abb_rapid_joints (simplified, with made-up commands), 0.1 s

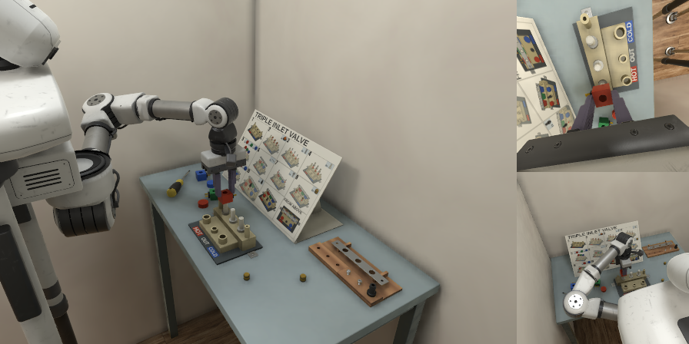R joints -76 103 73 128 70 95 36, 592 59 115, 0 0 -100, -100 0 0, 31. Torso joints 545. Base. Camera 208 -750 646, 46 75 -47, 86 -51 1
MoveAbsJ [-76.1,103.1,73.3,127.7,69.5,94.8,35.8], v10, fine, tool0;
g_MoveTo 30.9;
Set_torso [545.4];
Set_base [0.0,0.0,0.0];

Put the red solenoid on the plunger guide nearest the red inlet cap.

MoveAbsJ [-76.2,102.6,73.8,127.8,69.9,94.4,36.0], v30, fine, tool0;
g_MoveTo 24.1;
Set_base [-0.1,0.2,0.0];
